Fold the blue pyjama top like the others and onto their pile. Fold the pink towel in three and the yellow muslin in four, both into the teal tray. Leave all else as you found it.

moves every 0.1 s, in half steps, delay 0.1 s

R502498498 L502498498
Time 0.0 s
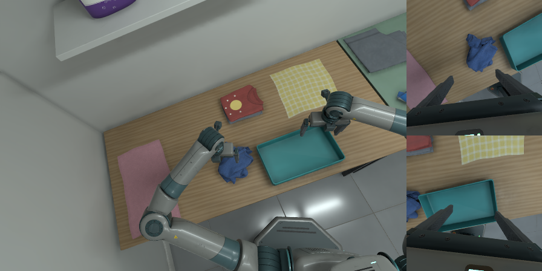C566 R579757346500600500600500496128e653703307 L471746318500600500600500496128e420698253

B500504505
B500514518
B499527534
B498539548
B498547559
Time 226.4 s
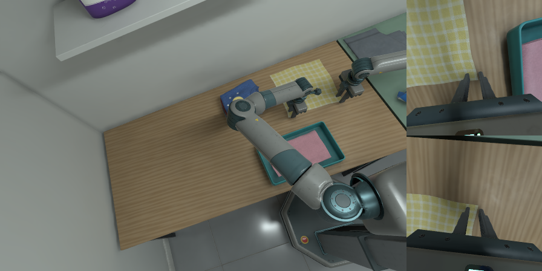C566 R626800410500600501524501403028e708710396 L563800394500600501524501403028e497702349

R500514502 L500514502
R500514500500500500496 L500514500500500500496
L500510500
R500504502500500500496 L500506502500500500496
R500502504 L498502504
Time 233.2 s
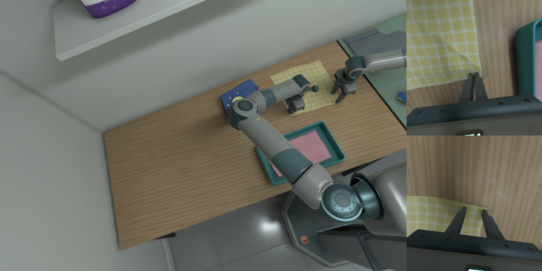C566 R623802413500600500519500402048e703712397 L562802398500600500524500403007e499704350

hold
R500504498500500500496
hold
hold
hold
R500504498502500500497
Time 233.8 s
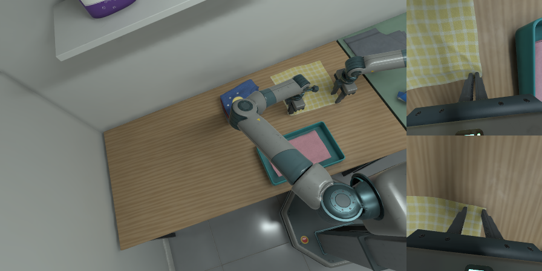C566 R623802413500600500518500402044e703713397 L562802398500600500524500403007e499704350

hold
hold
R500504498500500500500
hold
hold
hold
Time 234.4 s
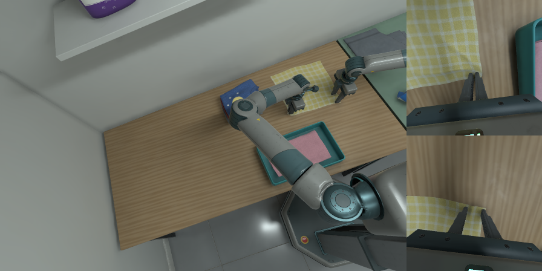C566 R623802413500600500518500402041e703713397 L562802398500600500524500403007e499704350

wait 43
R500504498500500500496
hold
hold
hold
R500504498502500500496
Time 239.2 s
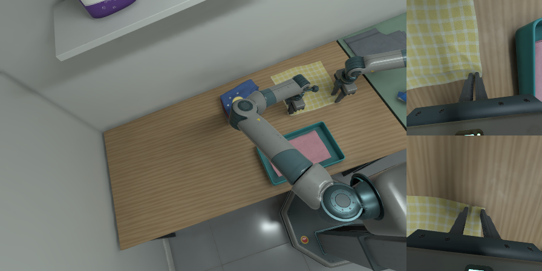C566 R623802413500600500518500402037e703713397 L562802398500600500524500403007e499704350

hold
hold
R500504498500500500500
R500504498500500500497
hold
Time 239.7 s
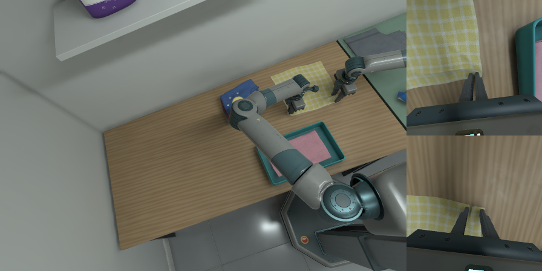C566 R623802413500600500518500402031e703713397 L562802398500600500524500403007e499704350

hold
R500504498500500500496
hold
hold
hold
R500504498500500500496
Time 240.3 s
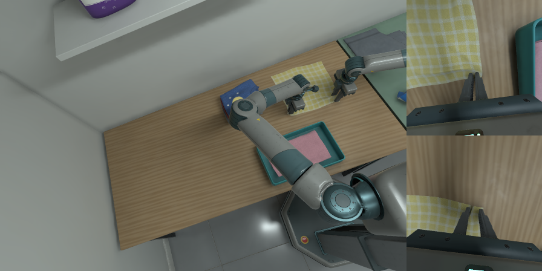C566 R623802413501600500518500402027e703713397 L562802398500600500524500403007e499704350

hold
hold
hold
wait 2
R500504498502500500495
hold
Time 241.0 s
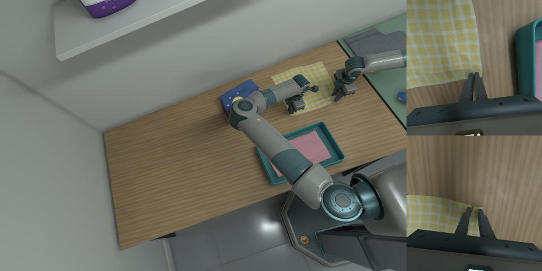C566 R622802413500600500518500402018e703713397 L562802398500600500524500403007e499704350

hold
R502504496500500500500
R502504496500500500497
hold
R500504498500500500496
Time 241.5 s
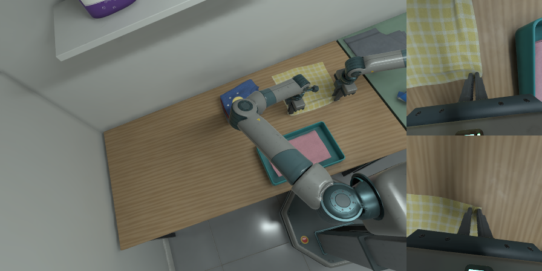C566 R623802413500600501518501402015e703713397 L562802398500600500524500403007e499704350

hold
R500504498500500500494
R502504498500500500494
R502504498500500500495
hold
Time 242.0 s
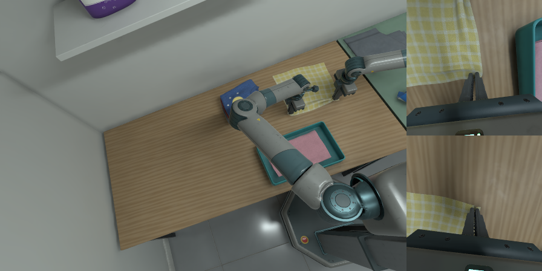C566 R622802413500600501518501402002e703713397 L562802398500600500524500403007e499704350

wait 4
R502494498 L498492498
R502482500 L496478498
R502468500e498478504 L496462496
R500456498 L496450494
R500444496500498500500 L496436492502498500495
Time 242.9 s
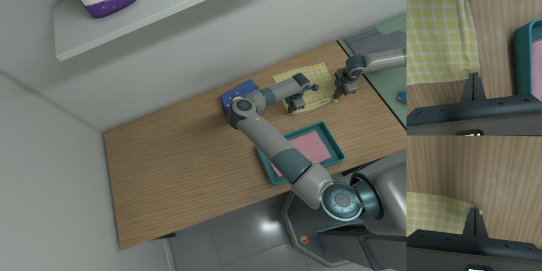C566 R623799414500600501518500402002e704710397 L562797398500600500524500403002e498701350

R500434494500496500500 L496426488e488454494
R500422492500494500500 L494412486500498500500
R500410492500494500500 L496402484500498500500
R500402488500494498500 L497392480498496500500
R500398486500494498500e504442502 L499388478
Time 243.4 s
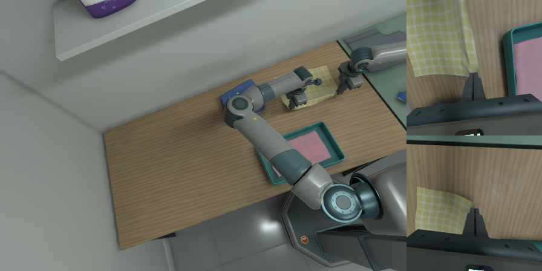C566 R623783413500600501522501402002e705702398 L561780395500600501525501403001e494691347

R502400484500494498500e502440502 L499390474498496500500
R502402484498494500500 L501394476
R502408484498494500500 L501402474
R504412484 L503406476500496500500
R505416482500496500500 L505410476
